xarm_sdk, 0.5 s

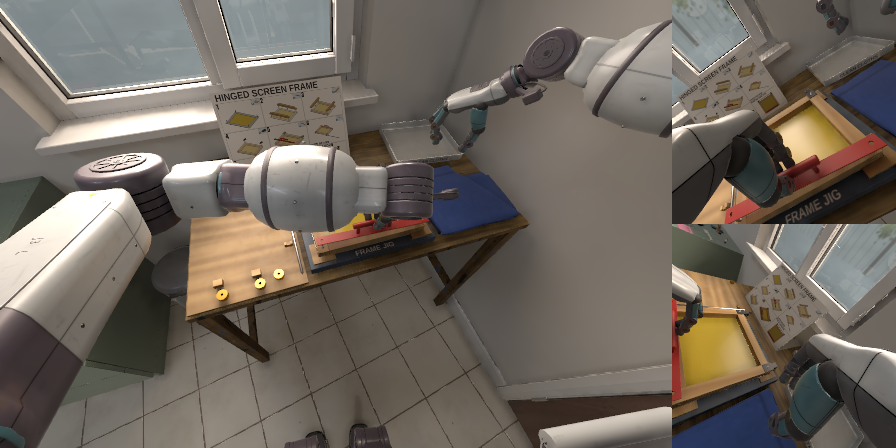R 728 -400 224, -1 0 -100, 68 74 -1, 50, tips 22 23 153, 30 93 155, 6 93 154. L 566 -164 123, 0 -1 -100, -99 -17 0, 10, tips 21 -40 153, 34 -69 154, 10 -71 155. Base. Head -8 54. Camera 185 -10 641, 59 -8 -80, -13 -99 0
right.set_servo_cartesian([728.0, -400.5, 223.6, -179.6, -0.2, 137.4])
right.set_gripper_position(357)
right.move_thumb(21.7, 22.6, 153.4)
right.move_index(29.6, 92.9, 154.8)
right.move_middle(6.0, 93.0, 154.4)
left.set_servo_cartesian([566.2, -163.9, 123.0, 179.8, -0.3, -80.1])
left.set_gripper_position(68)
left.move_thumb(21.5, -40.2, 152.9)
left.move_index(34.5, -69.2, 154.4)
left.move_middle(9.5, -71.1, 154.6)
base.move(0.0, 0.0, 0.0)
head.move(-7.7, 53.6)

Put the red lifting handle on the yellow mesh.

right.set_servo_cartesian([728.0, -400.5, 223.8, -179.6, -0.2, 137.4])
right.set_gripper_position(358)
right.move_index(29.6, 93.0, 154.8)
right.move_middle(6.0, 93.6, 154.5)
left.set_servo_cartesian([567.6, -161.6, 113.3, 179.7, -0.8, -76.9])
left.set_gripper_position(0)
left.move_thumb(25.8, -68.8, 142.4)
left.move_index(30.8, -54.0, 147.8)
left.move_middle(8.0, -58.5, 148.4)
base.move(0.0, 0.1, 0.0)
head.move(-7.6, 53.6)
